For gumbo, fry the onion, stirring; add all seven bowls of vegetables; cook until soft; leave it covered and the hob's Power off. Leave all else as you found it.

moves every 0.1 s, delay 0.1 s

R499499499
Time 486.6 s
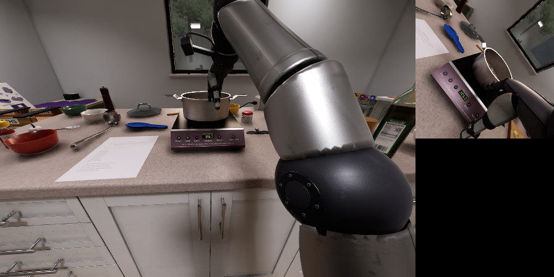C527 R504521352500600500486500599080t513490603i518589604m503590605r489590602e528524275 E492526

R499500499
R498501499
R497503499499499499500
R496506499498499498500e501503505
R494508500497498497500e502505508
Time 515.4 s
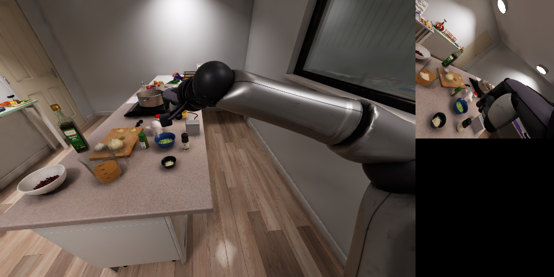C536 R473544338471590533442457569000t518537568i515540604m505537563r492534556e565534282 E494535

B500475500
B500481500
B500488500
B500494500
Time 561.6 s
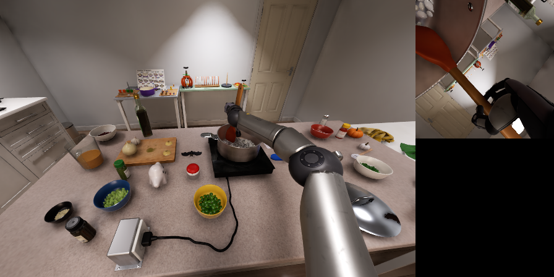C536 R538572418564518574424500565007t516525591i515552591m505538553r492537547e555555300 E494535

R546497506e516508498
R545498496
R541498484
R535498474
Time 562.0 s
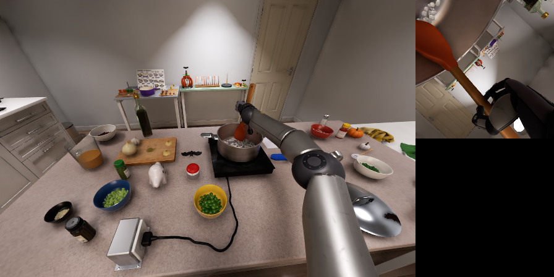C536 R552572420564518574424500565007t515525590i515552591m505538553r492537547e558558301 E494535

R526498465
R517498459
R503498454
R492498453
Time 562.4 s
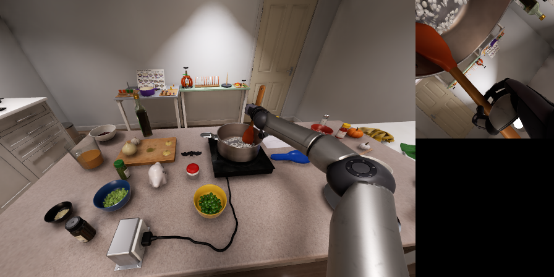C536 R560571410564518575424500565007t515525590i515552591m505538553r492537547e572556294 E494535

R481499456
R473499460
R466499468
R462499476
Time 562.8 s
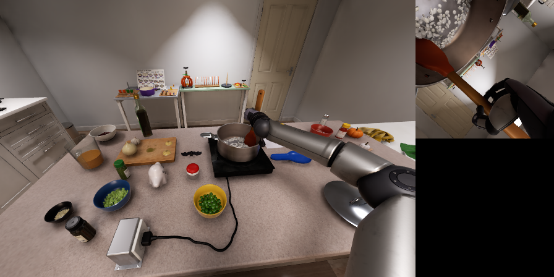C536 R555571397564518575424500565007t515525591i515552591m505538553r492537547e582554286 E494535

R461499486e490496507
R461499495
R465500505
R469499513
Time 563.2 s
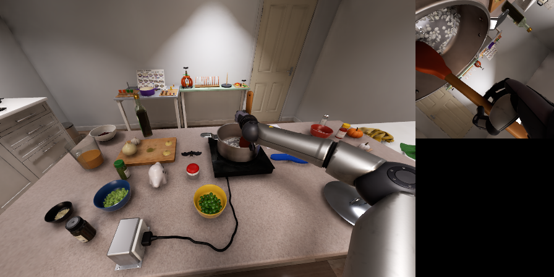C536 R544571393564518575424500565007t514525590i515552591m505538553r492537547e580553287 E494535

R477500519
R483499523
R491499525
R497498526
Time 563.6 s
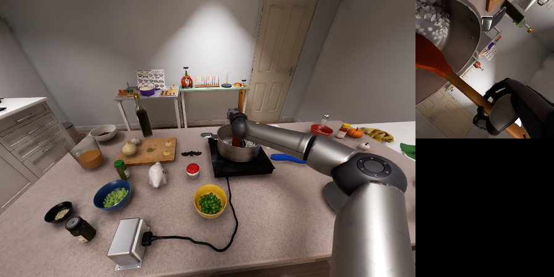C536 R537572399564518574424500565007t513525590i515552591m505538553r492537547e572552292 E494535

R504498525
R509499523
R514498519
R516499515
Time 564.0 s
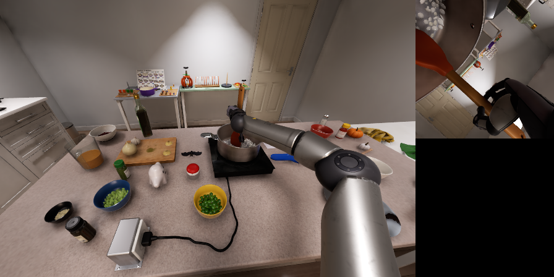C536 R538572406564518574424500565007t513525590i515552591m505538553r492537547e567553296 E494535

R518498510
R518498506
R518499501
R516499497
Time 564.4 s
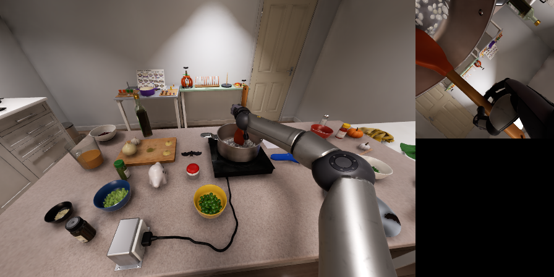C536 R543572411564518574424500565007t513525590i515552591m505538553r492537547e566555297 E494535

R514498493
R511498490
R509498488
R506498486e516501491
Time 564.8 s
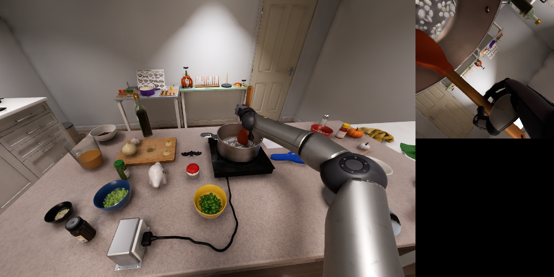C536 R549572409564518575424500565007t513525590i515552591m505538553r492537547e569555295 E494535

R504499485
R501498484
R498499483
R494498483
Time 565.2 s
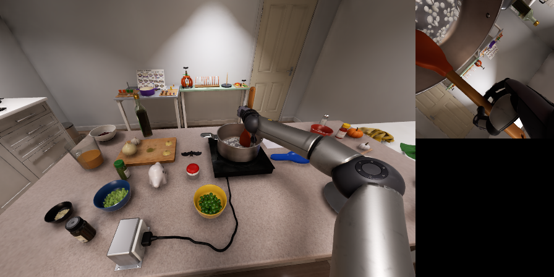C536 R550572405564518575424500565007t513525590i515552591m505538553r492537547e574555292 E494535

R491498483
R488499484
R485499487
R482499489
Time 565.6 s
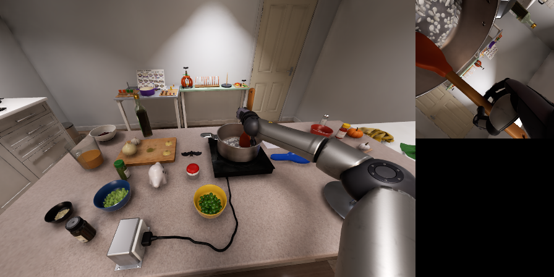C536 R548572400564518575424500565007t513525590i515552591m505538553r492537547e577554290 E494535

R480499493
R479499496
R479499501
R479499506
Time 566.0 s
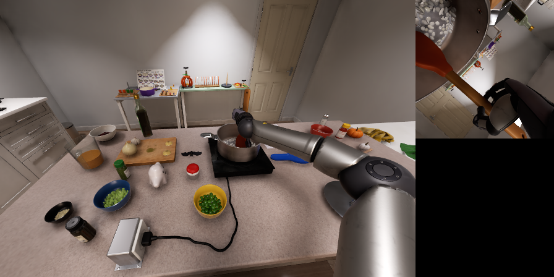C536 R543572399564518575424500565007t513525590i515552591m505538553r492537547e575553291 E494535

R481499512
R484498515
R489499512
hold
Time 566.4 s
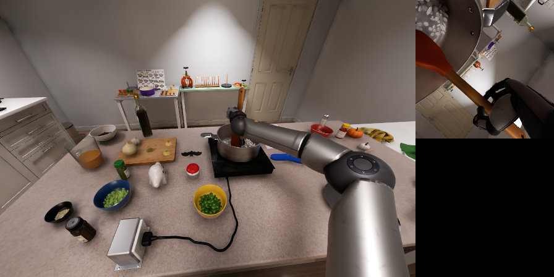C536 R537572402564518574424500565007t513525590i515552591m505538553r492537547e570553294 E494535

hold
hold
hold
hold
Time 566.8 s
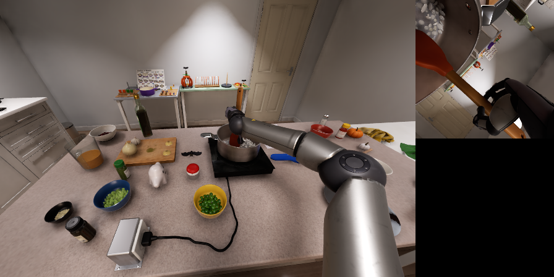C536 R536572403564518575424500565007t513525590i515552591m505538553r492537547e568553295 E494535

hold
hold
hold
hold
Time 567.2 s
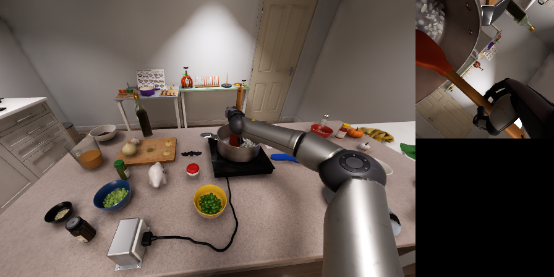C536 R536572403564518575424500565007t513525590i515552591m505538553r492537547e568553295 E494535

R499498508
R500498518
R504499526t505523486
R509499529
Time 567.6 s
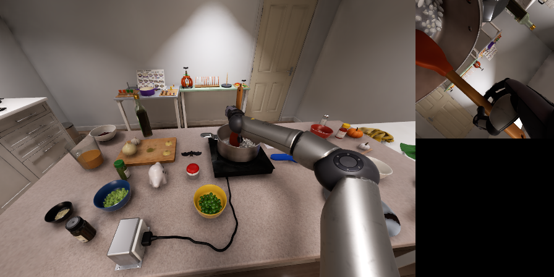C536 R536572406564518574424500565007t513525590i515552591m505538553r492537547e566553296 E494535

R517499528
R524499525
R530498520
R534498514e502510503
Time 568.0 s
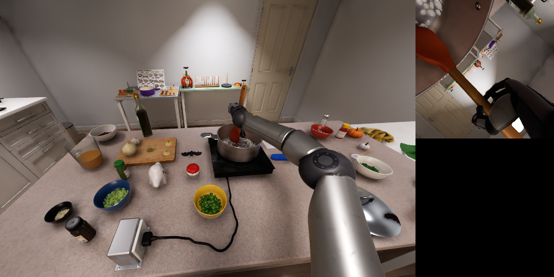C536 R541572415564518574424500565007t515525591i515552591m505538553r492537547e561556299 E494535

R537497504
R538498495
R536498484
R531498475
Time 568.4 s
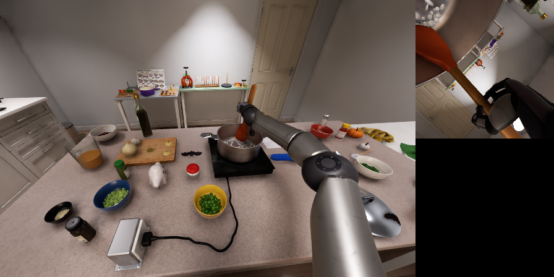C536 R553572417564518575424500565007t516525591i515552591m505538553r492537547e563558299 E494535

R523499466
R513498459
R501498454
R490498452
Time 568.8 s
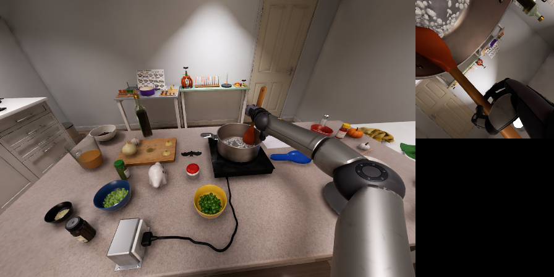C536 R560572408564518575424500565007t516525591i515552591m505538553r492537547e575557292 E494535

R479499454
R470499458
R462499465e505498494
R456499473
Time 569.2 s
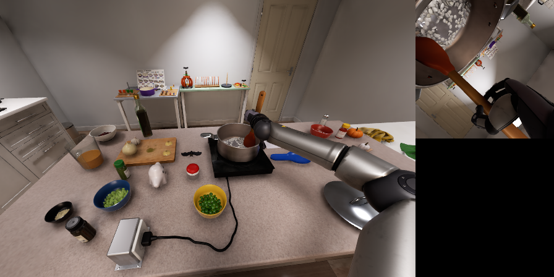C536 R556572396564518575424500565007t516525591i515552591m505538553r492537547e584555285 E494535

R453499484
R452499494
R454500506
R458500516
